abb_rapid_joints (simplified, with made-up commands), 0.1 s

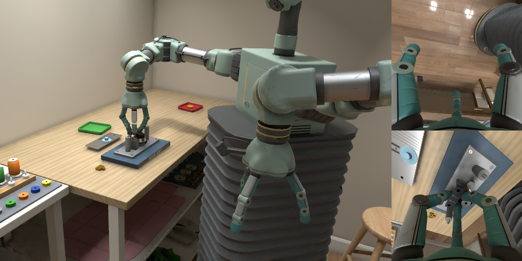R joints 96 54 -98 117 -121 103 71, 433 -261 89, 0 0 -100, -77 64 0, 21, tips 0 -21 147, 14 10 145, -15 10 145. L joints 15 112 -13 132 -100 93 -84, 280 428 176, 0 0 -100, 0 -100 0, 142, tips 0 82 147, 71 -41 147, -71 -41 147. Torso joints 304. Base. Camera 599 954 555, -29 -89 -35, -96 29 6
T_ROB_R: MoveAbsJ [95.5,54.0,-97.8,117.4,-121.1,103.4,70.7], v10, fine, tool0;
T_ROB_R: g_MoveTo 21.4;
T_ROB_R: Set_thumb [0.0,-21.1,146.7];
T_ROB_R: Set_index [13.8,9.6,145.3];
T_ROB_R: Set_middle [-15.1,10.3,145.1];
T_ROB_L: MoveAbsJ [14.8,112.3,-13.5,131.5,-99.7,92.7,-83.6], v10, fine, tool0;
T_ROB_L: g_MoveTo 142.1;
T_ROB_L: Set_thumb [0.0,82.0,146.6];
T_ROB_L: Set_index [71.1,-41.1,146.5];
T_ROB_L: Set_middle [-71.1,-41.0,146.5];
Set_torso [303.9];
Set_base [0.0,0.0,0.0];

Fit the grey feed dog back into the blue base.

T_ROB_R: MoveAbsJ [95.4,54.0,-97.8,117.5,-121.2,103.3,70.8], v10, fine, tool0;
T_ROB_R: g_MoveTo 24.5;
T_ROB_R: Set_thumb [0.0,-23.5,146.7];
T_ROB_R: Set_index [15.8,11.1,145.3];
T_ROB_R: Set_middle [-17.1,11.3,145.2];
Set_base [0.1,0.0,0.0];
